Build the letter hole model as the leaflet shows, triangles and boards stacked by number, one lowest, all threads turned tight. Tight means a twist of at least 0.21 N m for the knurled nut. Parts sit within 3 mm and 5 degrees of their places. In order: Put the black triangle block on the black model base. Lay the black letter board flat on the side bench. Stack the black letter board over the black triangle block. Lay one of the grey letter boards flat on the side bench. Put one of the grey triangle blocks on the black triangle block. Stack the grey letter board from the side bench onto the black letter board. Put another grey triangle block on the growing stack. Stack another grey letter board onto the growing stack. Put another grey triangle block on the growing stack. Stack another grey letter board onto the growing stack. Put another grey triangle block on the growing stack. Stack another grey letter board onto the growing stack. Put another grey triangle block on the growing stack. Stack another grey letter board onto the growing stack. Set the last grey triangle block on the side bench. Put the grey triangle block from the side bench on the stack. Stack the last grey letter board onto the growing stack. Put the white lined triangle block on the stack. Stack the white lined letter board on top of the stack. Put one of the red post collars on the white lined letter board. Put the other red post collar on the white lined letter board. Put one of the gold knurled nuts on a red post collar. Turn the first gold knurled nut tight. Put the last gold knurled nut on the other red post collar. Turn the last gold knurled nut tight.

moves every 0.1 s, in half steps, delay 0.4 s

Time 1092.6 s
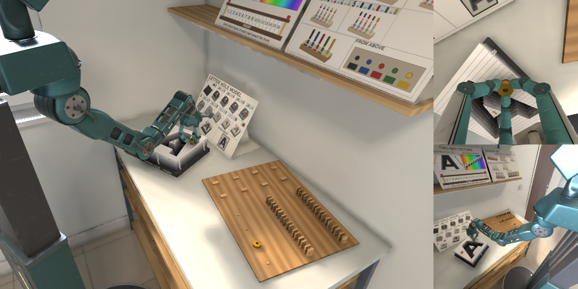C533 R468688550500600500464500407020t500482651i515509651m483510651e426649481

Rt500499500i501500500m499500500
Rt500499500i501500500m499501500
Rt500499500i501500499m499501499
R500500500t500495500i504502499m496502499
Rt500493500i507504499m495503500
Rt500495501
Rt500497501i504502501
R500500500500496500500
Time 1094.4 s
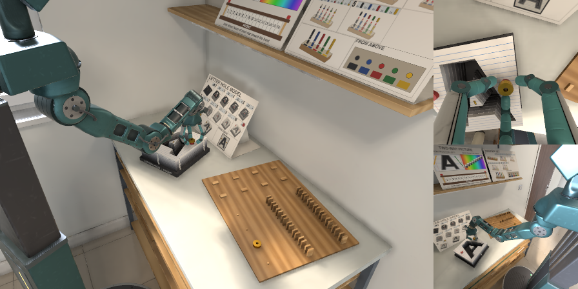C533 R468688550500600499535499406040t500472652i525514653m476514652e434643484

R500498500500454500500
hold
R499502499500498500500
hold
hold
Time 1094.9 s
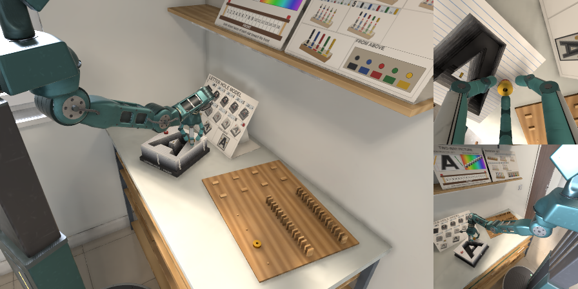C533 R468688550500600500594500466040t500472652i525514653m476514652e443623494

hold
Rt500505500i495497500m503498500
hold
Rt500505500i495497500m503498500
Rt500505500i495497500m503498500
Rt500505500i495497500m503498500
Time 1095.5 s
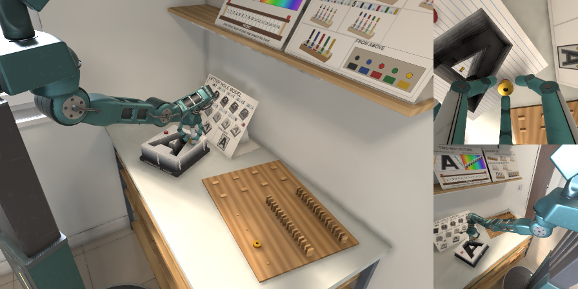C533 R468688550500600500595500469038t500473652i524514653m477513652e443623494

Rt500505500i495497500m503498500
Rt500499500i499499500m503498501
Rt500502499i498499499m501500500
Rt500514494i483490491m514492492
Rt500526486i469482478m528484480
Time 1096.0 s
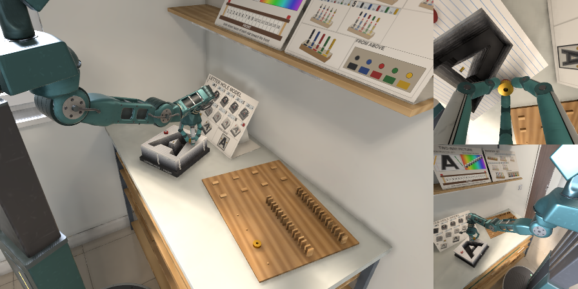C533 R468688550500600500595500469026t500480653i518510653m481511652e443623494

Rt500526486i469482478m528484480
hold
R501498499500512500500
R500498500500540500500
R501498499500568500500
R501498499500586500500
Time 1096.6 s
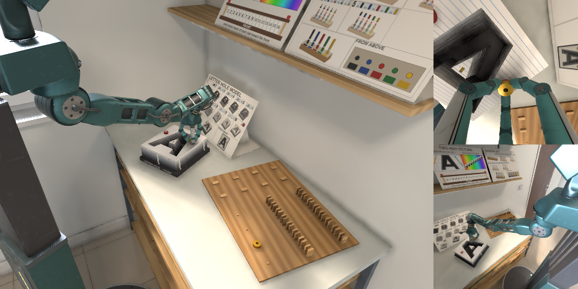C533 R468688550500600500595500469021t500482652i516509652m483510651e443623494

R500498500500594500500
R500498500500596500500t500527484i467481475m531482478
R500498500501598499500t500524486i471483478m527484481
R499498499501598499500
R500498500500592500500i471483479
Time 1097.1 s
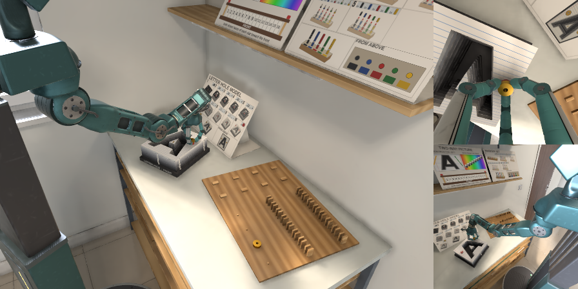C533 R468688550500600500566500425021t500482652i516509652m483510651e439636488

R500498500500582500500
R500498500500560500500
R499498501500530500500
R499498501500510500500t500527484i467481474m531482477
Rt500530481i464479470m534480473
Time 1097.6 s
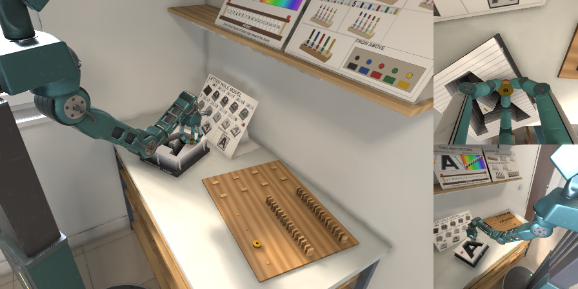C533 R468688550500600500478500402021t500482652i516509652m483510651e428649481

Rt500532479i462477466m537478469
Rt500519490i476486485m523487486
Rt500502499i497498499m502499499
Rt500499500i501500500m499500500
R500498500t500498500i501500500m499501500
Ri501500499m499501499
Rt500498499i501501499m498501499
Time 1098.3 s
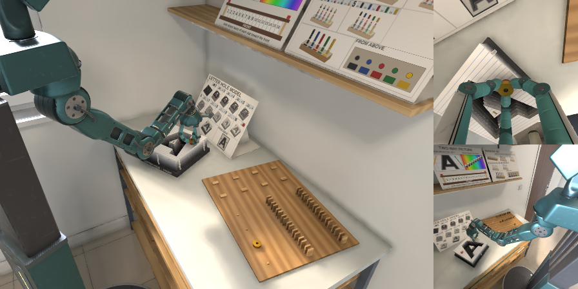C533 R468688550500600500465500406021t500482652i516509652m483510651e426649481

Rt500493500i507504499m494504500
Ri508504499
Ri505503500m496502501
hold
Rt500499500
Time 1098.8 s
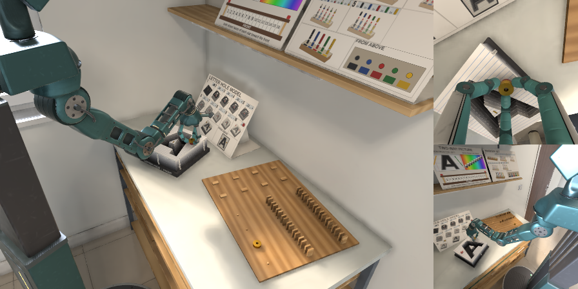C533 R468688550500600500465500406028t500478652i519511652m480511651e426649482

R500502500
R500502500500486500500
R500502500500458500500
R501500499500432500500
R501500499500416500500
R500500500500406500500
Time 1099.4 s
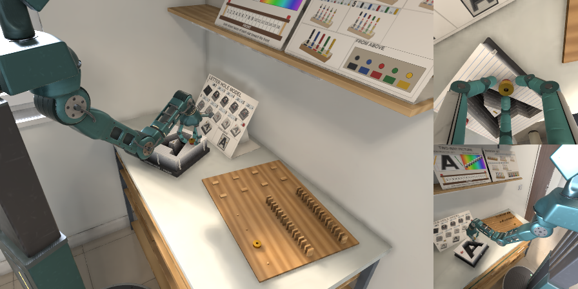C533 R468688550500600500466500406041t500472652i525515652m475514652e426649482

R500500500500404500500
R501500501500404500500
R501500501500404500500
R501498501501408501500
R501498501501418501500
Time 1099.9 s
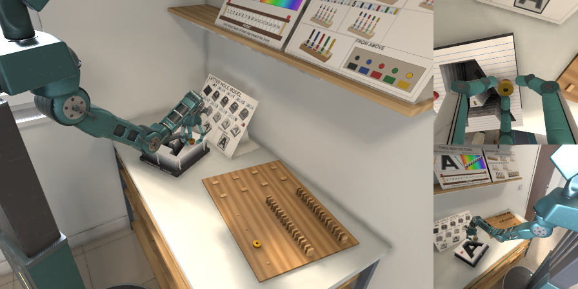C533 R468688550500600500535500406041t500472652i525514652m475514652e433645483

R501498499500438500500
R499500499500468500500
hold
hold
hold
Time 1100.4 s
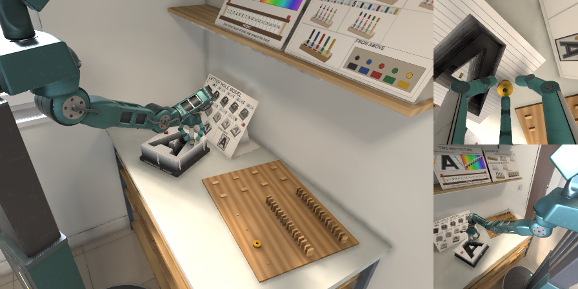C533 R468688550500600500592500461041t500472652i525514652m475514652e442628492

Rt500504500i496498500m504498500
hold
Rt500504500i496498500m504498500
Rt500504500i496498500m504498500
Rt500504500i496498500m504498500
Rt500504500i496498500m504498500
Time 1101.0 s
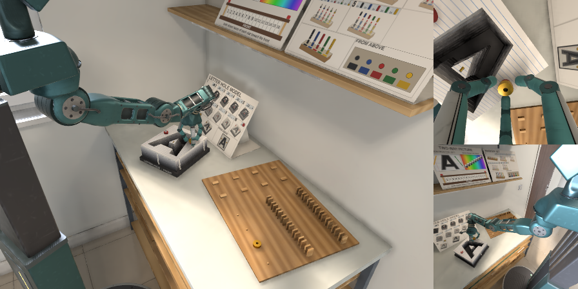C533 R468688550500600500595500469037t500474652i524514652m477513652e443623494

Rt500504500i496498500m504498500
Rt500499500i496498500m499500500
Rt500505498i494497497m506496497
Rt500518491i479488487m522487487
Rt500525486i471483479m530482479
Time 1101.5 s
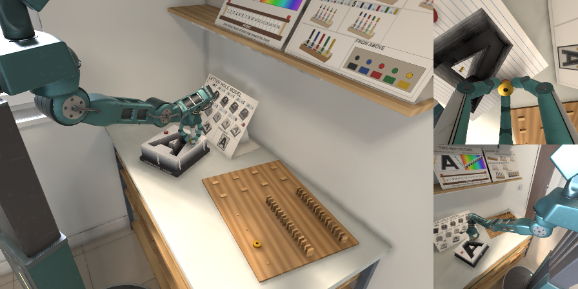C533 R468688550500600500595500469025t500479653i518510653m482511653e443623494

hold
R501498501500514500500t500525486i471483478m530483478
R501498501500542500500t500527484i468481475m533481475
R500498500500568500500t500523488i473484481m528483480
R500498500500586500500t500526485i470482477m532482476
R500498500500594500500t500528482i466481473m535480472
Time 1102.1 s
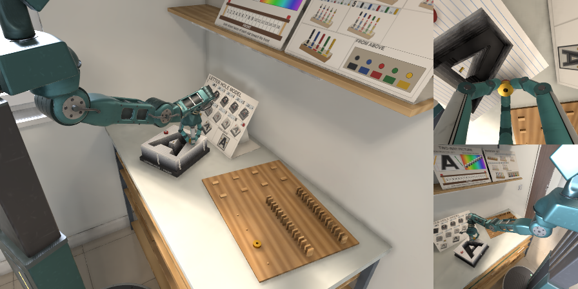C533 R468688550500600500595500468021t500481651i516509651m484510652e443623494

R500498500500596500500t500531480i464479469m538478468
R500498500501598499500
R500498500501596499500m537478468
R500498500500592500500
R500498500500584500500
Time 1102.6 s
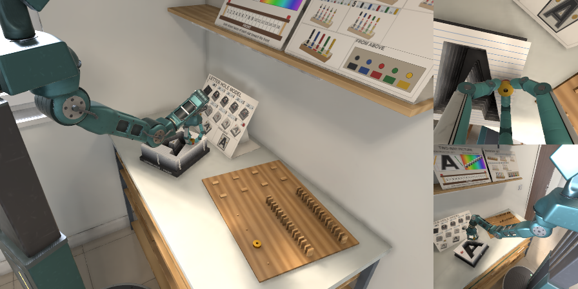C533 R468688550500600500551500414020t500482651i516509651m484509651e437639486

R500496500501564499500
R500496500501532499500
R501496501500510500500
hold
hold
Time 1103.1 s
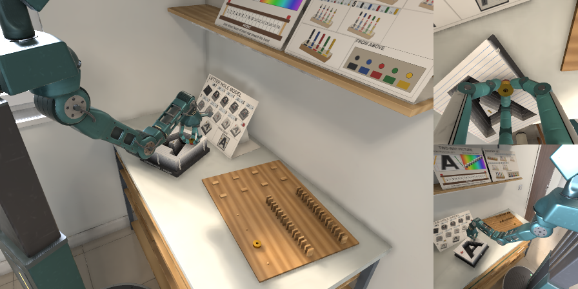C533 R468688550500600500473500404020t500482651i516509651m484509651e428649481

Rt500518491i477487486m523486486
Rt500502499i497499499m503498499
Rt500499500i501500500m499500500
R500498500t500499500i501500500
Rt500498499i501501499m500500499
Rt500498499i501501499m499500499
Rt500493500i506503499m495503499
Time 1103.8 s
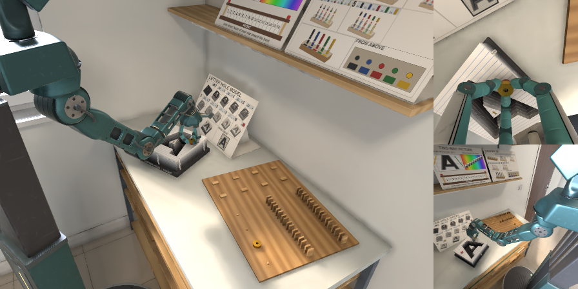C533 R468688550500600500465500406022t500481651i516509652m483510652e426649481

Rt500494501i506503501m494503500
Rt500495501
Rt500498501m498501501
R500500500500488500500
R500500500500464500500
